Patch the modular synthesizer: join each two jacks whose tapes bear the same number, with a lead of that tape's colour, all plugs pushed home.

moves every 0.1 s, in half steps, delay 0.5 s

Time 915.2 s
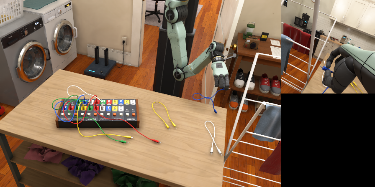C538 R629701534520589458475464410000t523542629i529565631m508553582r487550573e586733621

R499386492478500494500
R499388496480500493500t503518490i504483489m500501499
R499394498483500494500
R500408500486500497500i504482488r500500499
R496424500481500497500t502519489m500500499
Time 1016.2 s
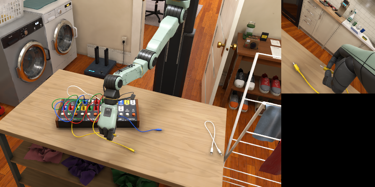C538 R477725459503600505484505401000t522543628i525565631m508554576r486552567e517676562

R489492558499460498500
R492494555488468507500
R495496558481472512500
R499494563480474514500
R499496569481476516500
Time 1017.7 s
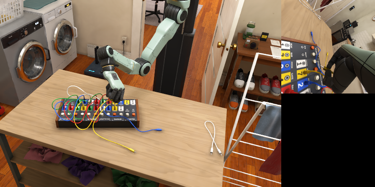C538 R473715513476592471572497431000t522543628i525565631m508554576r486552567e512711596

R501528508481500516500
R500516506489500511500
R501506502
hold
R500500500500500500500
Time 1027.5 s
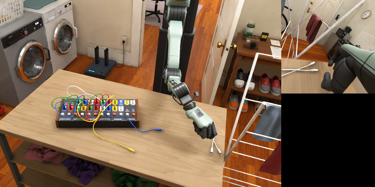C538 R594729465522596485557474422012t522534629i523578631m508552590r486548580e561713577

R496514501
R497502499
hold
hold
R505512502500502500500
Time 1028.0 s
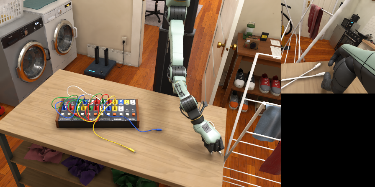C538 R603741460524597502556487418012t522534629i523579631m508552590r486548580e565702566

R511528506500506500500
R514532507
R514526507
R509522505
R503518503
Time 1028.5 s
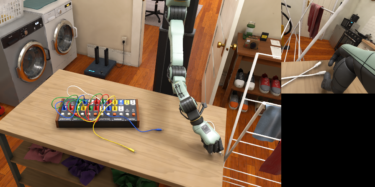C538 R603742460524597501556487418012t522534629i523579631m508552590r486548580e565703567

R501512502
R501508502
hold
Rt500499501
hold
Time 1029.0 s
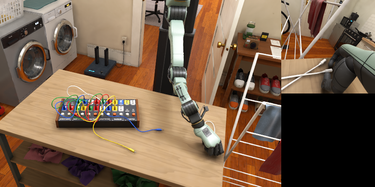C538 R606750462524597500554487417012t522534629i523579631m508552590r486548580e567706569

hold
Rt500501501i500497500
Rt500504501i500495500
hold
R502506499i501495500
Ri501495500
Rt500501500i501495500
Rt500501500i500495500
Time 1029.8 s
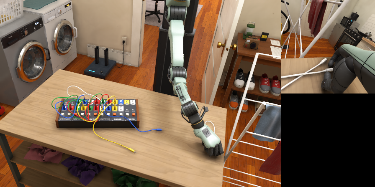C538 R606750462524597500554487417011t522535628i523578631m508552590r486548580e567706570

Rt500499500i499500500
R500504500t500502499i500496498m500500499r500500499
Rt501508496i502491494m500500496r500500497
Ri502491495r500500496
Rt501510497i502491496m500500496
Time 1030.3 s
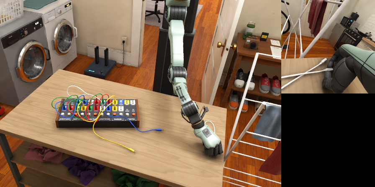C538 R606750462524597500554487417003t522539628i525571631m508552590r486548580e567706570

R500502500t501509497m500500496r500500497
Rt501507498i501493497m500500496r500500497
R500504500m500500496r500500497
Rt501507497i501491496m500500496r500501497
Rt501509496i502490495m500500496r500501497
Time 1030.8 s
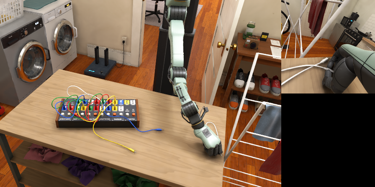C538 R606751462524597500554487417000t523541627i525567629m508552586r486548577e567706570

Rt501511495i502488493m500500497r500501497
Rt501512495i502488493m500501497r500501497
R500506500t501512494i502487492
Rt501513494r500501498
Rr500502499
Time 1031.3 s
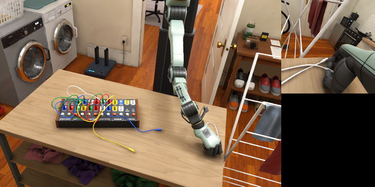C538 R606751462524597500554487417000t523542627i525567630m508553580r486549573e567706570

Ri501486492
hold
hold
R500478500
R496452501497502499500
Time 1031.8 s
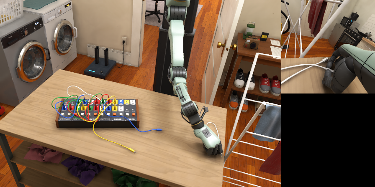C538 R606751462524597500554487417000t523542627i527566630m508554576r486551568e567706570

R486420508493504498500i501488492m500501499r500500499
R472402517491504499500t501511495i500489493
R459390522488506498500t501509496i500491494
R449388529486506497500t502511494i500489493
R440392532486506497500t502512493i503488492
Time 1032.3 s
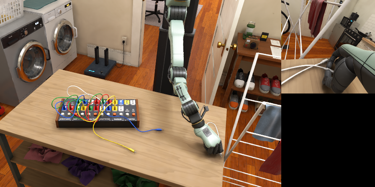C538 R606749462524597500554487417000t523542628i527566630m508554576r486552568e567706570

R436392534486506497500t502514493i502486491
R439392535484506498500
R440390534483508496500t502517492i498485491
R443388531483508496500
R447386529482508498500
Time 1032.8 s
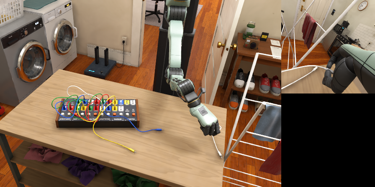C538 R596720467526596487549476416000t523542628i526566630m508555575r486552567e563710574

R454382525482508498500
R461380522484506498500
R471376518485506500500
R477374513485506500500
R486376508487506499500
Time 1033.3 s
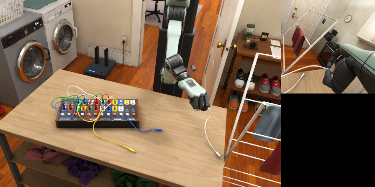C538 R579690475527591469541460418000t523543628i526566631m508555575r486552567e555711576

R493380505488506498500t502512494i501487492
R497394503491504499500t502507496i501491495m500500499r500500499
R499410503494504500500t502506497i501492496
R497428499497504499500m500499500
R493440494501506497500m500500501r500500501
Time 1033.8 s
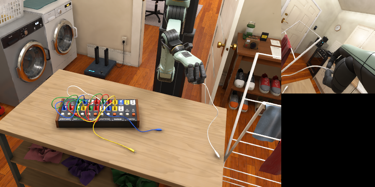C538 R571656480525585454535447423000t522543628i526566631m508555575r486552567e549702567

R486448491506508498500
R480454488507508497500
R474460482507510495500
R469470480507510495500
R466482479507510497500
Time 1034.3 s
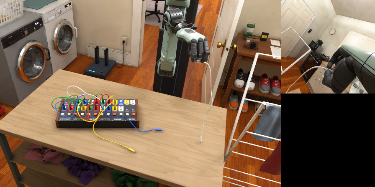C538 R570630480524582448531443424000t523542628i525566631m508554575r486552566e546684556

R466494479507512495500
R468506478507512495500
R469518480507512495500
R472528483507510495500
R477536485505510496500
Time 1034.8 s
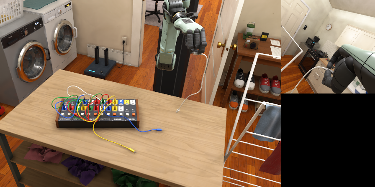C538 R564620476523584451524447419000t523542628i525566631m508554576r486552567e544671550

R484542491505508496500
R490550496503506497500
R493566505504504499500
R493582516504500500500
R490594530504498500500
